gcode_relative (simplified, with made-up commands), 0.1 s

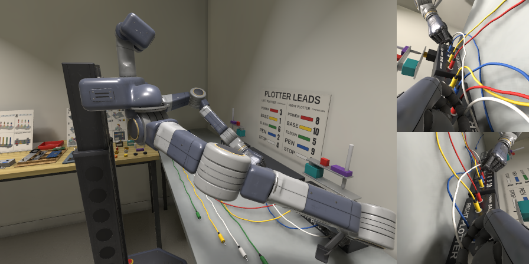R 547 -477 41, 54 8 -84, 0 100 9, 0, tips 19 38 104, 19 52 107, 7 45 63, -10 43 56, -22 41 51. L 547 -120 42, 50 -18 -85, 3 98 -19, 0, tips 20 -38 104, 19 -53 107, 7 -45 62, -10 -43 56, -22 -42 51. Base. Camera 42 -814 486, 29 92 -27, 95 -30 -1

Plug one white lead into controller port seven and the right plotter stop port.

T1 M100 (thumb) 0.0 -1.1 0.5
T1 M100 (index) 0.0 1.0 0.5
T2 M100 (thumb) 0.0 1.0 0.9
T2 M100 (index) 0.0 -1.1 0.9
